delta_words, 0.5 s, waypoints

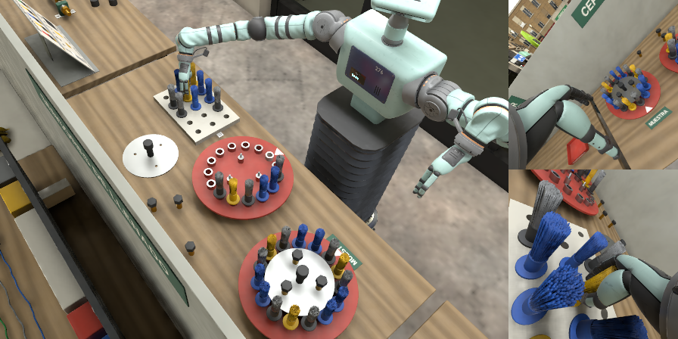R -226 1216 1306, 0 100 0, -19 0 -98, 22, tips 13 22 105, 20 56 106, 5 57 105. L 471 831 592, 0 100 0, 78 0 63, 81, tips 13 10 103, 18 -89 104, 3 -90 105. Base. Camera 1291, 4 80 59, 100 -4 0

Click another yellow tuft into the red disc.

R up 30 ccw 1 close 20t502521493i499489496m500489496 L right 1 tipaway 0 B500500500
